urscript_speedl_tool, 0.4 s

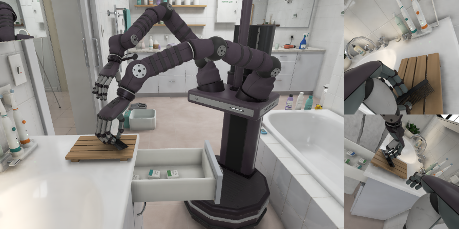R -268 311 975, 0 100 0, -27 0 -96, 114, tips 15 -48 120, 21 134 123, 4 134 123, -13 134 119, -31 134 100. L -209 376 683, 0 100 0, 76 -1 65, 21, tips 15 -25 139, 21 -60 140, 4 -62 140, -13 -58 136, -28 -60 121. Camera 564, 0 39 92, 100 0 0

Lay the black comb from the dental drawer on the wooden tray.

speedl(in_tool([0.000, 0.000, 0.000, 0.00, 0.00, 0.00]), a=5) # right
rq_move(0) # right
set_thumb([0.000, 0.000, 0.000]) # right
set_index([0.000, 0.000, 0.000]) # right
set_middle([0.000, 0.000, 0.000]) # right
set_ring([0.000, 0.000, 0.000]) # right
set_little([0.000, 0.000, 0.000]) # right
speedl(in_tool([0.001, -0.001, 0.011, 0.00, 0.00, 0.00]), a=5) # left
rq_move(240) # left
set_thumb([0.000, 0.000, 0.000]) # left
set_index([0.000, 0.000, 0.000]) # left
set_middle([0.000, 0.000, 0.000]) # left
set_ring([0.000, 0.000, 0.000]) # left
set_little([0.000, 0.000, 0.000]) # left
